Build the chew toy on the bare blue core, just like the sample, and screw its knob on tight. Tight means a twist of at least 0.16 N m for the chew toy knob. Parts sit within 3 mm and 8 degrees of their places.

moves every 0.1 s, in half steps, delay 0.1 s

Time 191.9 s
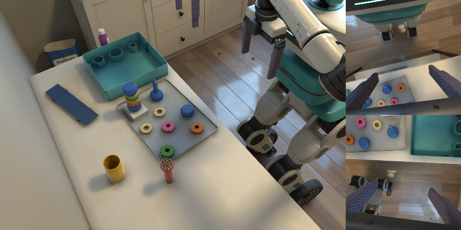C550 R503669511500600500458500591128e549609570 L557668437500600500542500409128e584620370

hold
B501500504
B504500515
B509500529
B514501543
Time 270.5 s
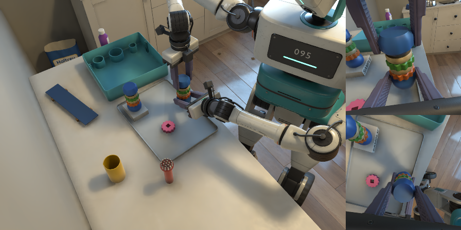C550 R496705457500600500580500561055e492640532 L494726460447547571580500560057e591683369

R500500500500602500500
R500500500500602500500
R500500500500604500500
R500500500500604500500
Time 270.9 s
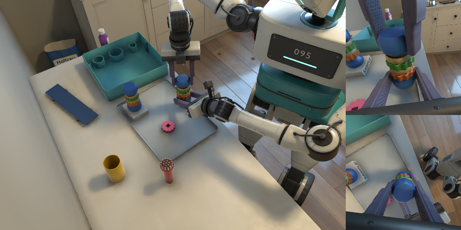C550 R496705457500600500599500487055e494637532 L494726460447547571580500560057e591683370

R500500500500604500500
R500500500500604500500
R500500500500604500500
R500500500500604500500
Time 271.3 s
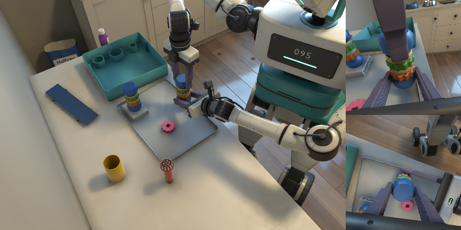C550 R496705457500600500561500421055e495632532 L494726460447547571580500560057e591683370

R500500500500604500500
R500500500500602500500
R500500500500602500500
R500500500500604500500e516468496
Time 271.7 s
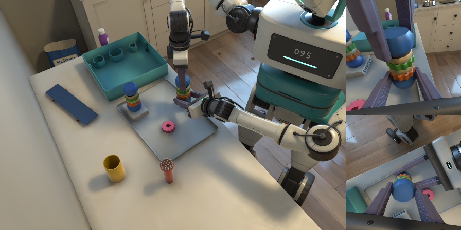C550 R496705457500600500488500401055e498625531 L494726460447547571580500560057e591683370

R500500500500606500500
R500500500499598501500
R501500499499562501500
R500500500500526500500
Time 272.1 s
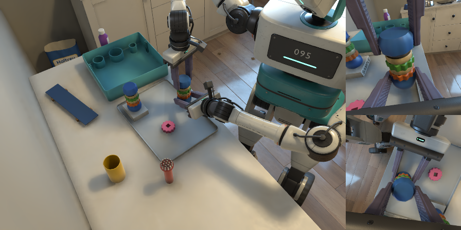C550 R496705457500600500427500432055e502617529 L494726460449547572582500558057e591684370

hold
hold
R500500500 L499498499500496500529
hold
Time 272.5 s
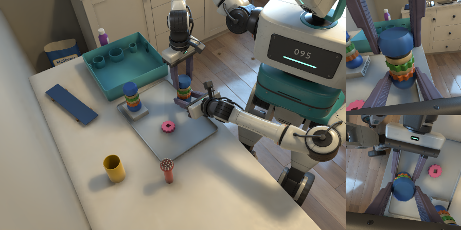C550 R496705457500600500423500436055e502616529 L494726460448547571581500559057e591684370

hold
hold
hold
hold
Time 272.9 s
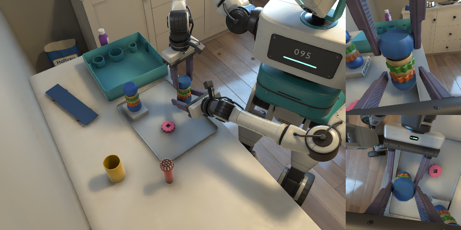C550 R496705457500600500422500437055e502616529 L494726460447547571580500560086e591684370

L501502496
L507494487
R497498500 L515486479
R483500509 L528474463
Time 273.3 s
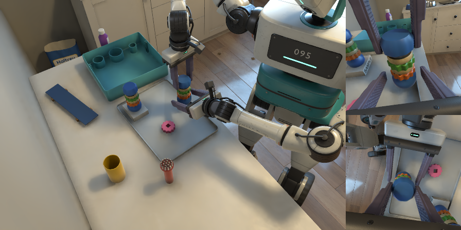C550 R496705457500600500422500437055e502616529 L495725458447547571580500560086e591683368

R462504519 L538466450
R438508529 L543464444
R420510539 L540466447
R411514545 L532472459
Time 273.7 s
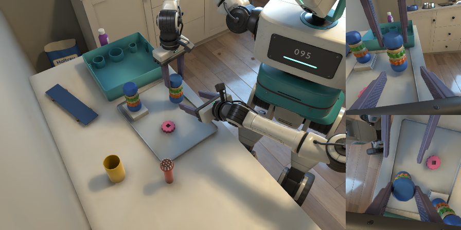C550 R486707462501600499422500437055e504617531 L503718447447547570580500560086e599678358

R413516543 L524480473
R431514533 L511492486
R452512523
R476514513 L500500500
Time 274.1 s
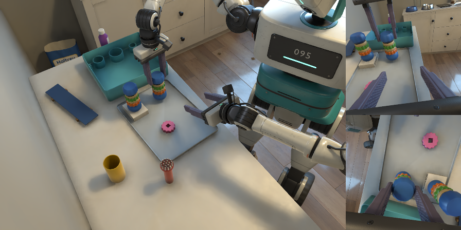C550 R469711470501600500422500437055e504619533 L507715442447547571580500560086e605676352

R493514501
R501512499
R501508499
hold
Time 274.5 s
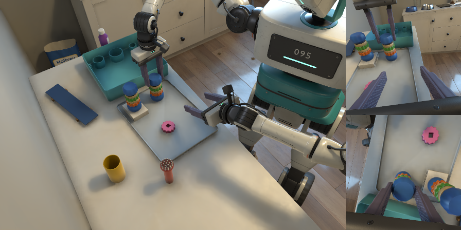C550 R468714471500600500422500437055e502620532 L507714442447547571580500560086e605676352

hold
R500504500500500500519
hold
hold
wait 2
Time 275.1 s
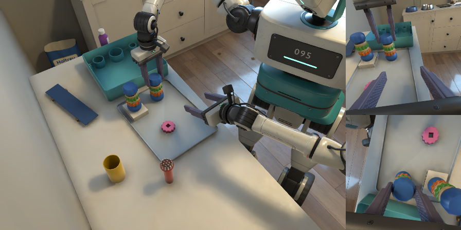C550 R468714471500600500422500437066e503621532 L507715442447547571580500560086e605676352

hold
R500496500
R500480500
R500460500
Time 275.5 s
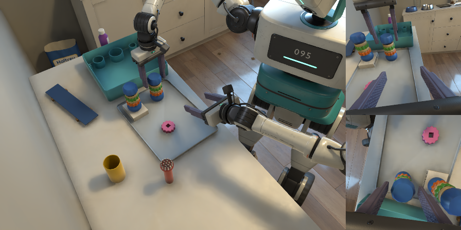C550 R468714471500600500422500437074e502621532 L507715442447547571580500560086e605676352

R500436500
R500416500
R500408500
R500410500e513486501
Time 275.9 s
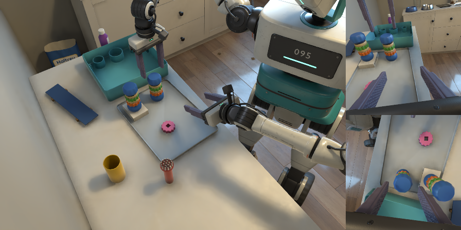C550 R468698471500600500422500437074e506617533 L507714442447547571580500560086e605676352

R500428500
R500452500
R500476500
hold
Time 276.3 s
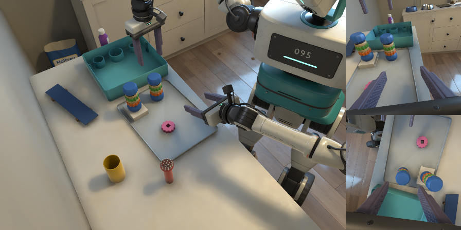C550 R467684471500600500422500437074e509614534 L507715442447547571580500560086e605676352

hold
hold
hold
hold
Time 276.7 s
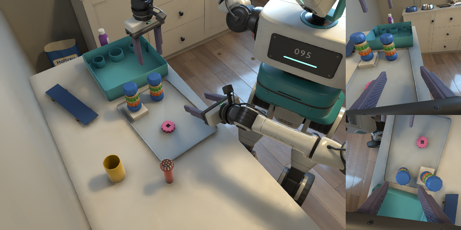C550 R468684471500600500422500437074e509614533 L507715442447547571580500560086e605676352

hold
hold
hold
hold
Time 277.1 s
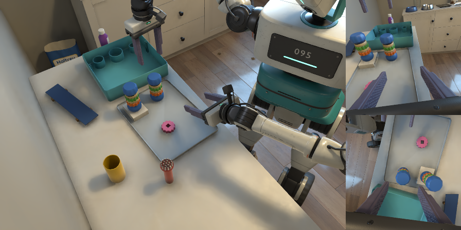C550 R468684471500600500422500437074e509614533 L507715442447547571580500560086e605676352

done
